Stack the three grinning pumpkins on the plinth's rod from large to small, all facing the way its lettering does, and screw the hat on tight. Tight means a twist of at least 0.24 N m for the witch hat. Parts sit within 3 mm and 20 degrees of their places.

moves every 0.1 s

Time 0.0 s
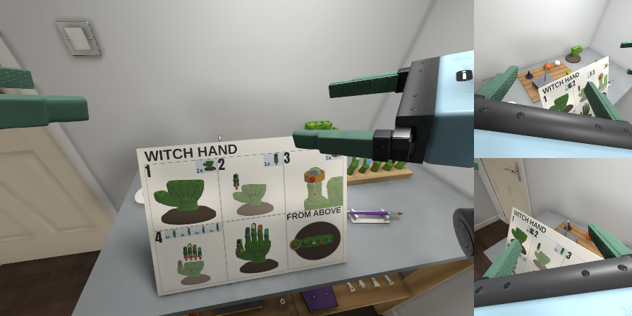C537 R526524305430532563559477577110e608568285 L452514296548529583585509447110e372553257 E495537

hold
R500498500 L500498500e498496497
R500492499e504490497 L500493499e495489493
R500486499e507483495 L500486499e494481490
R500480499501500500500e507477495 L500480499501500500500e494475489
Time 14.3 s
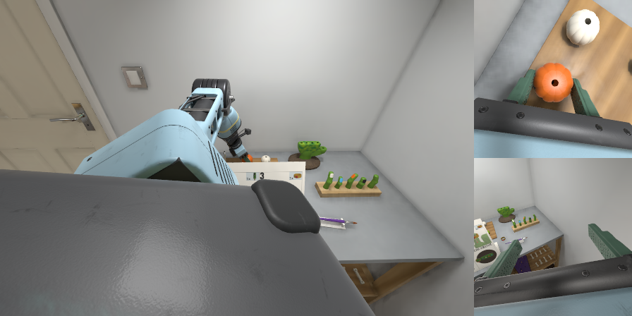C538 R595528219551532580586477454110e578568126 L517646430547587516532500405057e484542369 E575538

hold
L500498500
L501489500
L502478499500499500500
L503470496500495500500
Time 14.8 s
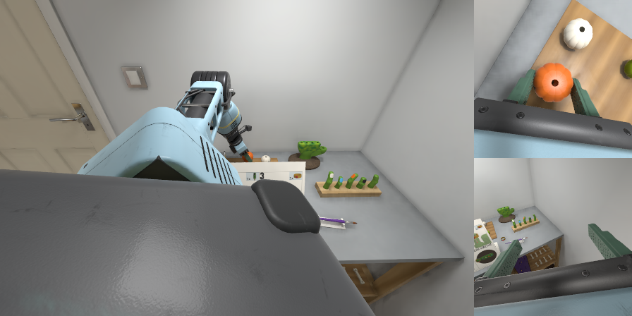C538 R595528219551532580586477454110e578568125 L517639430547587517534500406057e484537369 E575538

L504467493500489500500
L506473491500485500500
L506482490500483500500e506470490
L506488489500482500500e503477492
L506489489500482500500e499479492
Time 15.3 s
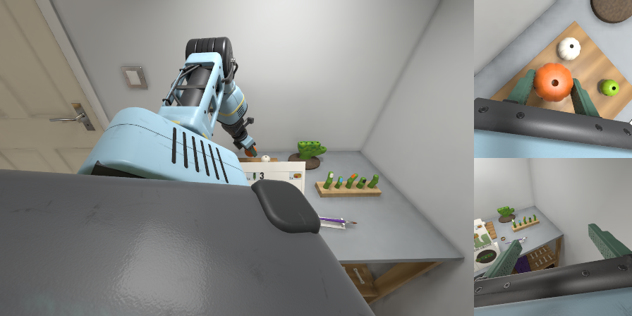C538 R595528219551532580586477454110e578568126 L520628424540587530561500420057e486519364 E575538

L505489489500482500500e494482493
L505489489501482500500e486485495
L504489489501482499500e474491498
L503490488500482500500e465498500
L502490489500482500500e469502501
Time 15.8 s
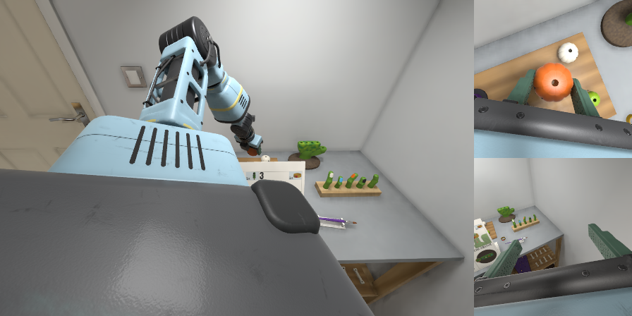C538 R595527219551532580586477455110e578568126 L522622418527587542584500446057e475513362 E575538

L501489488499482500500e480499499
L500489490500482500500
L498490490500482500500
L498488490501482500500
L496489490500482500500
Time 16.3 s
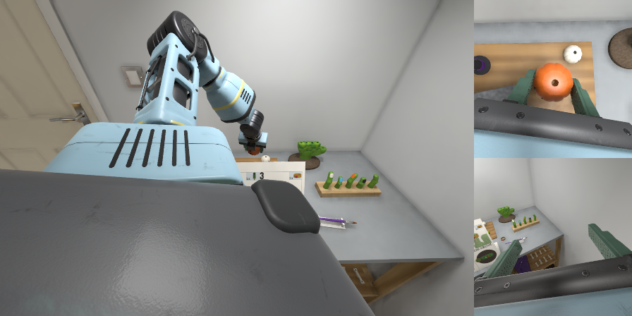C538 R595528219551532580586477454110e578568126 L521616412511586549597500478057e469512361 E575538

L495490490500482500500
L494489490500482500500
L494489490500482500500
L492489490500482500500
L491490490500482500500
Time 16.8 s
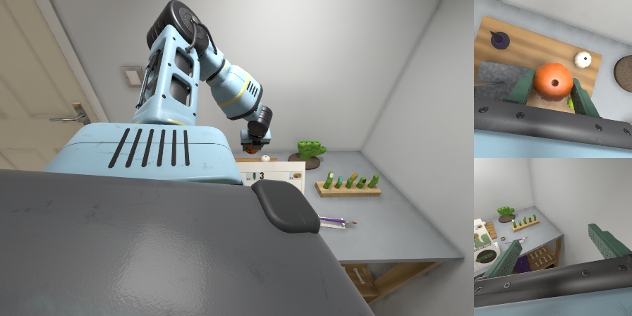C538 R595528219551532580586477454110e578568126 L517610407494587550599500512057e470508360 E575538

L490489491500481500500
L489489491500481500500
L489489491500482500500
L487489491500482500500
L486489491500482500500
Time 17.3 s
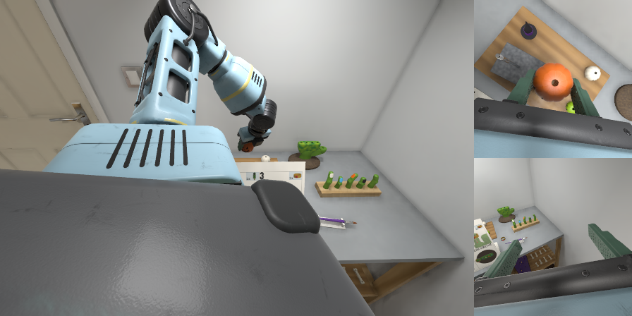C538 R595528219551532580586477454110e578568126 L510604402477587544589500546057e471504357 E575538

L485489491500482500500
L485489492500482500500
L485489492500482500500
L485489491500482500500
L487490492500484500500
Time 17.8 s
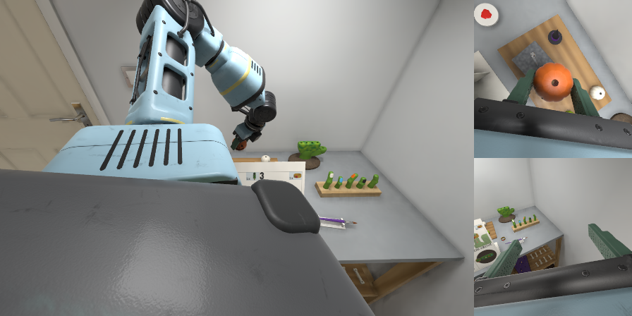C538 R595528219551532580586477455110e578568126 L502598397464587534568500573057e469500355 E575538

L489492494500487501500
L492494496500491501500
L496497497500495500500
L498498498500497500500
hold
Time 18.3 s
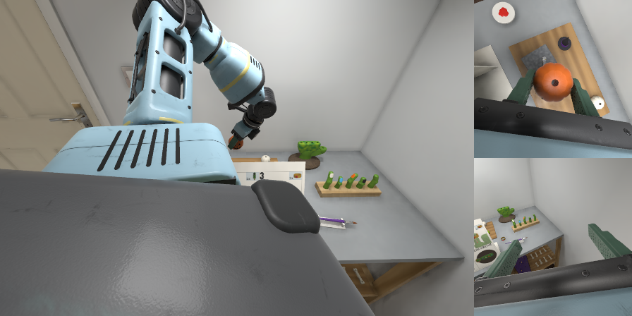C538 R595528219551532580586477454110e578568126 L499596395459587529559500581057e469499354 E575538

hold
hold
L486504502e496497497
L473507504
L472507505
L478507504
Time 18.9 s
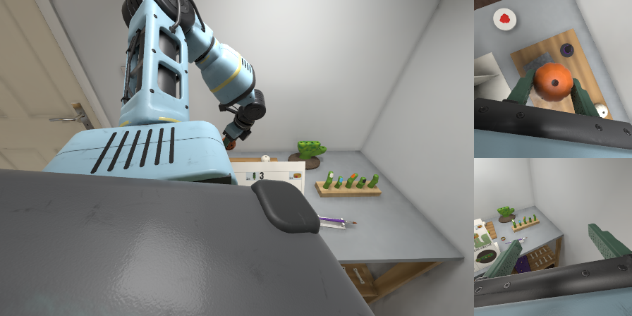C538 R595527219551532580586477455110e578568126 L491599397460587529559500581057e465498352 E575538

L487508502
L496508500
L500508500
L501509500
L500513500
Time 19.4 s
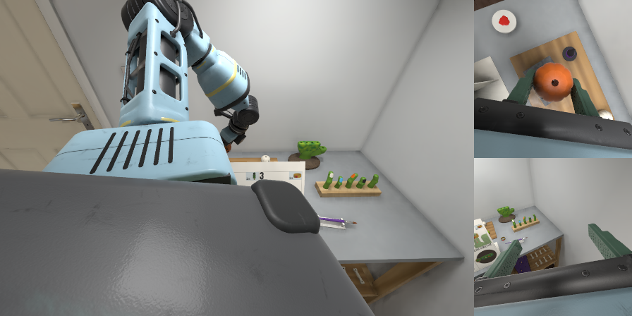C538 R595528219551532580586477454110e578568126 L487603397459587529559500581057e465500354 E575538

L500515499
L500510499
hold
L500500499
hold
L500501499
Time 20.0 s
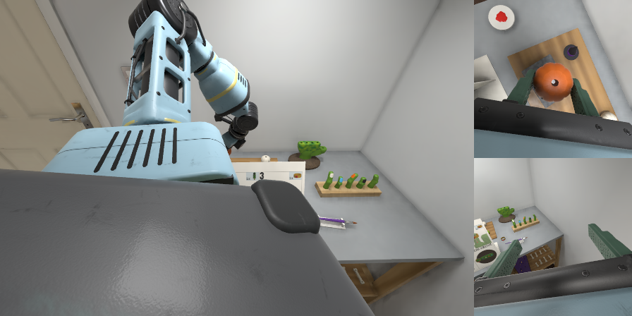C538 R595527219551532580586477454110e578568126 L487608397459586530559500581057e465503356 E575538

L500507499
L500514499
L500524499
L500531499
L500534499
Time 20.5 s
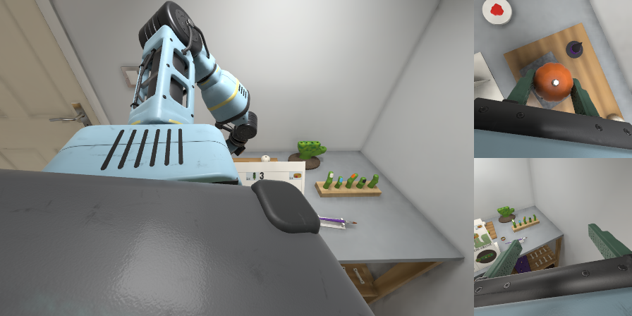C538 R595528219551532580586477455110e578568126 L487618397459586530559500581057e467510360 E575538

L500535499
L500534498
L500532498e502526510
L500525498
L500517498
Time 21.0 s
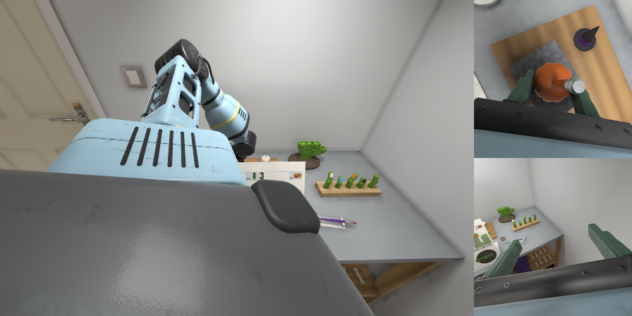C538 R595528219551532580586477454110e578568125 L487635397459586529559500581057e468524366 E575538

L500508498
hold
hold
hold
L500503498499500500514
hold
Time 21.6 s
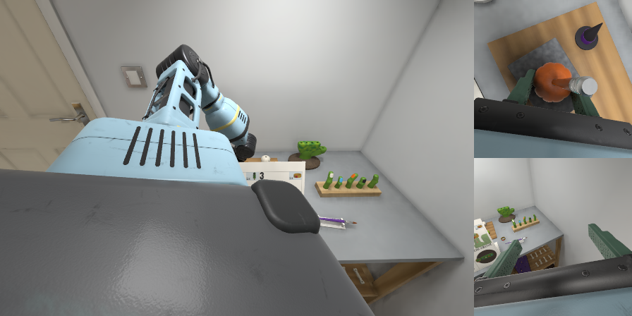C538 R595528219551532580586477454110e578568126 L487636397459586530559500581058e468526367 E575538

hold
hold
L503496499
L507488496
L513478492
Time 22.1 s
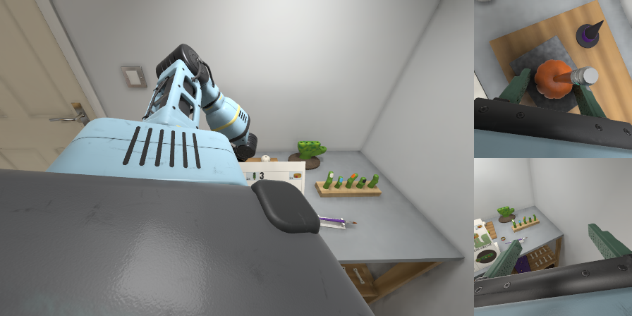C538 R595527219551532580586477454110e578568126 L489635396459587529559501581071e468525366 E575538

L518470488
L520466492501504500500
L520464500502510501500
L519466507502514502500
L517471513502516502500
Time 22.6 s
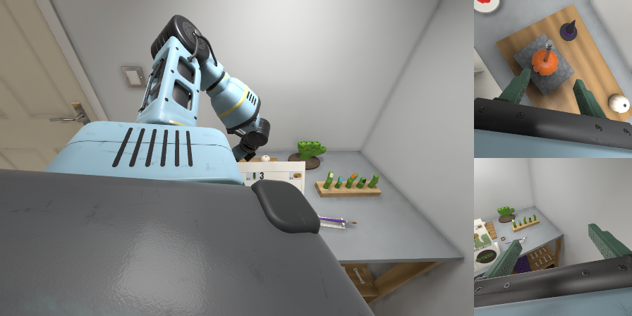C538 R595528219551532580586477454110e578568126 L499617394462585536569499572071e470512362 E575538

L515474516503517502500
L515476516503518503500
L515477515503518503500
L515479515504518502500
L515483515504518501500
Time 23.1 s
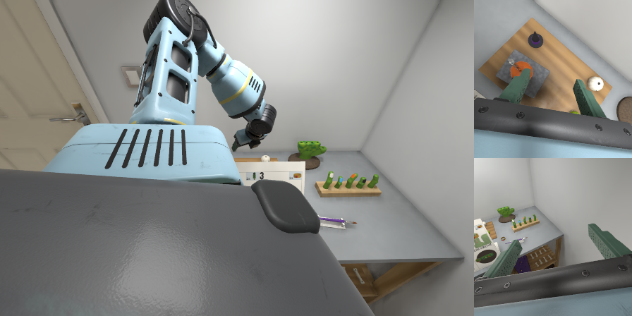C538 R595528219551532580586477454110e578568126 L507603403474581552589499545071e470504357 E575538

L515485516503517501500
L515488515503517501500
L516491515504518501500
L516494515504518501500
L516497514504517501500
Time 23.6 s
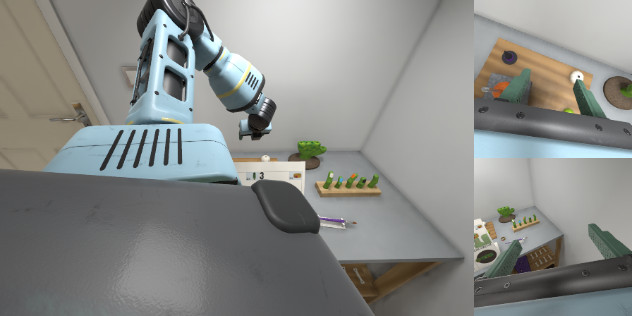C538 R595528219551532580586477454110e578568126 L516597411492577564599499513071e469502356 E575538

L516501514504517500500
L516505514503518500500
L516508514503518499500
L516512513504518499500
L516516513504518499500
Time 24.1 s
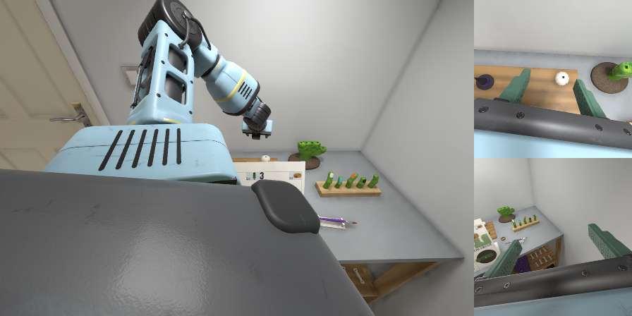C538 R595528219551532580586477455110e578568126 L525601419515572568598499480071e467507359 E575538

L516520512503517499500
L516524512503517499500
L516528512504518498500
L516531512504518498500
L516532512503518498500
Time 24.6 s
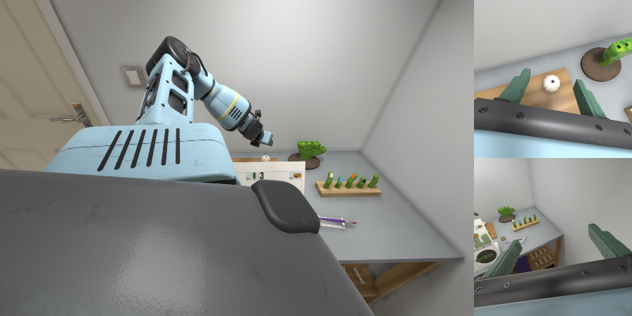C538 R595528219551532580586477455110e578568126 L534614426539567563586499449071e463525366 E575538

L515531511503517498500
L514529509503515498500
L511523507502512498500
L507514505501508499500
L504507502501504499500
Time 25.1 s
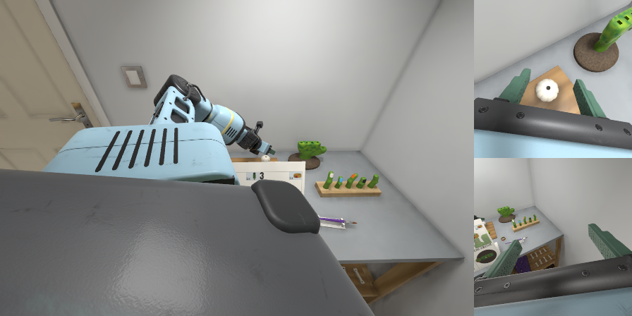C538 R595527219551532580586477455110e578568126 L541627430555563554570500429071e460543369 E575538

L502503501
hold
L500500500
hold
L500501500500498500495
